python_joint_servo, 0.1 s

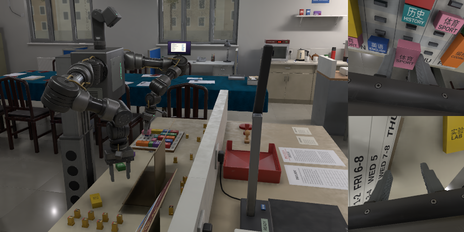R joints 85 89 -115 131 -66 -20 11, 253 -484 77, 0 0 -100, -89 -45 0, 54. L joints 87 12 -124 134 -61 -13 19, 257 148 65, -22 3 -97, -13 -99 0, 37. Torso joints 788. Base. Camera 572 -1646 678, -8 96 -28, 100 8 0
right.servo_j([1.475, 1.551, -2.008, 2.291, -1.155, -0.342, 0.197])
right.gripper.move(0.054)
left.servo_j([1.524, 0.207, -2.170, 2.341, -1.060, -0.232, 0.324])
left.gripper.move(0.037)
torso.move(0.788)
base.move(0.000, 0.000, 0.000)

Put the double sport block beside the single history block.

right.servo_j([1.475, 1.550, -2.008, 2.292, -1.155, -0.343, 0.199])
left.servo_j([1.517, 0.210, -2.174, 2.336, -1.059, -0.239, 0.318])
left.gripper.move(0.028)
